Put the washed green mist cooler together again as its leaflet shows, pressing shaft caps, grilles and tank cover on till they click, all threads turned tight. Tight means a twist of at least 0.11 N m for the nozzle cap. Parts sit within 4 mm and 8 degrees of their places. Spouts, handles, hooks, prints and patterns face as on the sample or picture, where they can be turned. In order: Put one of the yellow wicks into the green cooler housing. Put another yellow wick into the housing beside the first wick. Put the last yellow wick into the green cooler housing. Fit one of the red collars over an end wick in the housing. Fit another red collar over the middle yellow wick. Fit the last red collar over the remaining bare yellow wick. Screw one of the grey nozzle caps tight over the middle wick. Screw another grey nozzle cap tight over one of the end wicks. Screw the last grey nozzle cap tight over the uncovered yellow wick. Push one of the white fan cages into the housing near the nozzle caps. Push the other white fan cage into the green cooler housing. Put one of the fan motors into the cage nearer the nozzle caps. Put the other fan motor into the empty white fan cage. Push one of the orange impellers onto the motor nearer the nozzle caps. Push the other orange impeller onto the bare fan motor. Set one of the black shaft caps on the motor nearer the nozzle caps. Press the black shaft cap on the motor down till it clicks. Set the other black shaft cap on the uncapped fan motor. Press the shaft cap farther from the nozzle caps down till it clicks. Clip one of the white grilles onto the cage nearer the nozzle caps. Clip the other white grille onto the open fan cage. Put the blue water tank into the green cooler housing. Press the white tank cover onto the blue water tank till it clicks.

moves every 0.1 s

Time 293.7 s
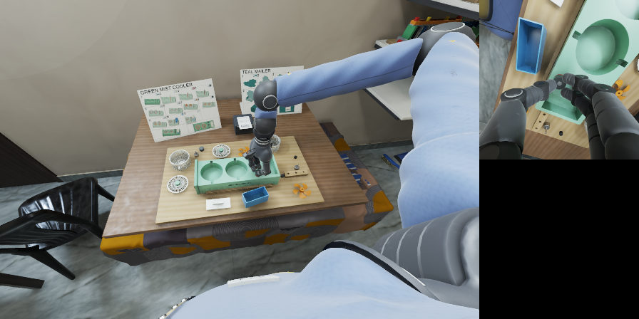C549 R520664375499600501448499586009t500483677i515515678m485515678e622544374 E482550

R501498499499498499500m500518502
R499497500499489499500t500493500m500511500
R498496499500478500500m500501498
R499497498500466500500m500497498e501496499
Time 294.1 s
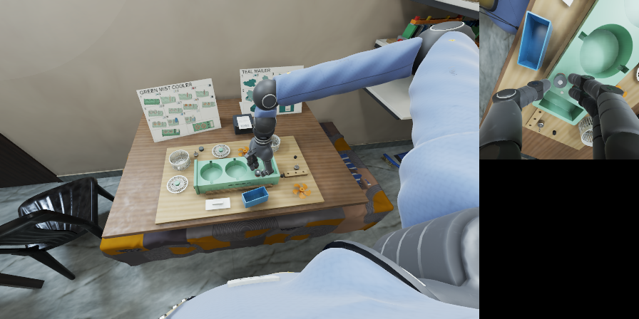C550 R520664374500600500435500576032t500473677i515525678m485529679e621543374 E482550

R500498499500456500500m500497499
R499499500500452500500
R500500499500452500500e500497499
R500499500500451500500
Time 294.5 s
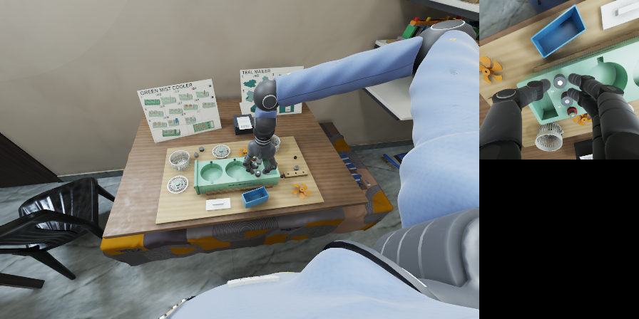C550 R520665375500600500401500517031t500473677i515526678m485527678e621542374 E482550

R499498500500451500500
R499500499500461500500
R499504499501480500500
R499507499
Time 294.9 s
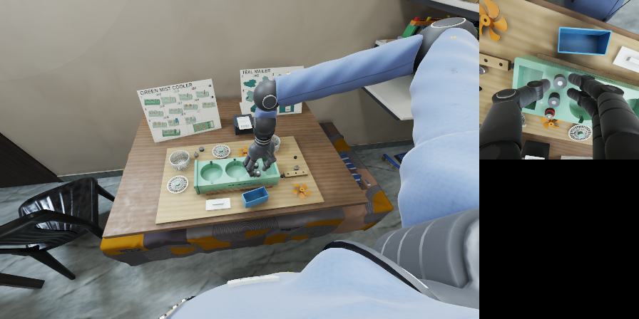C550 R520665375500600500407500464031t500473677i515526678m485526678e621542374 E482550

R499507499e500503500
R500506498
R500505498
R500503498
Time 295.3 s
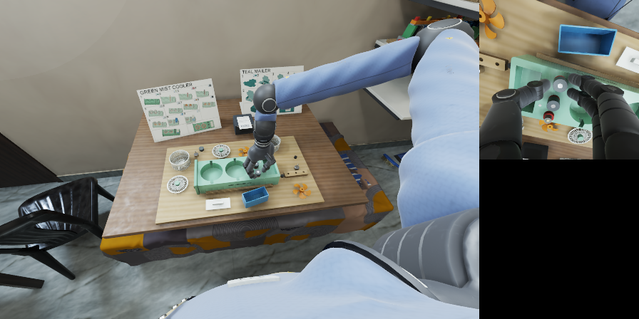C550 R520668375500600500407500464031t500473677i515526678m485526678e620543375 E482550

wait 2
R499499499
hold
Rt500505500i500494500m500495500
hold
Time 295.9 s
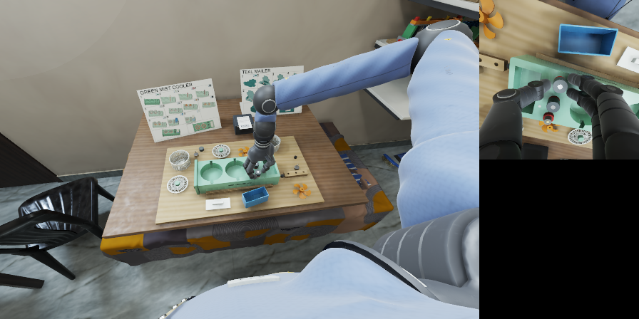C550 R520669375500600500407500464026t500475677i515523679m485524678e620543375 E482550

R500499499500501500500t500505500i500494500m500495500
Rt500505500i500494500m500495500
R499498499500501500500t500501500i500494500m500495500
R499498498500502499500i500499499m500498500
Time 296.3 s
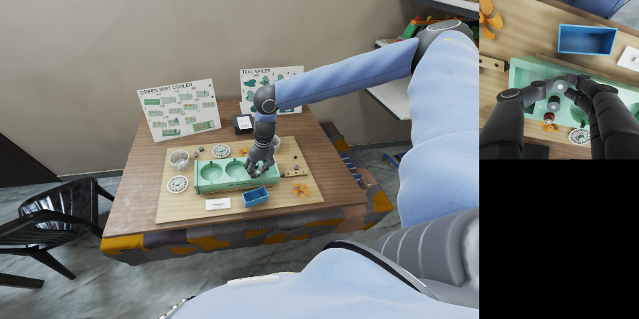C550 R520669375500600500406500465019t500478677i515519679m485520679e620543375 E482550

Rt500513494i500489495m500491496
R499499499500501500500t500528487i500479491m500481492
R500499499500504500500t500538479i500470486m500472487
R500498499500509500500m500473487
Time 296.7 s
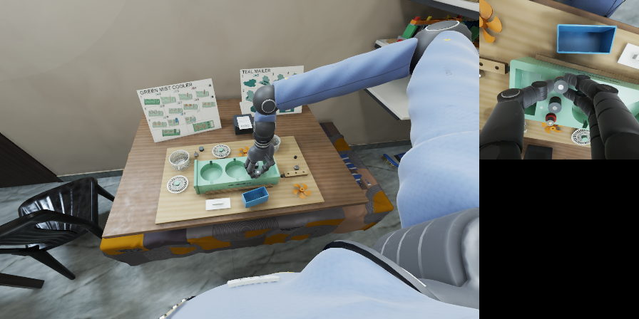C550 R520669375500600500405500470014t500481676i515517678m485518677e620543375 E482550

R499498498500516500500i500471486m500472487
R499498498501523500500
R499498499501527500500e504502498
R499498499500529500500
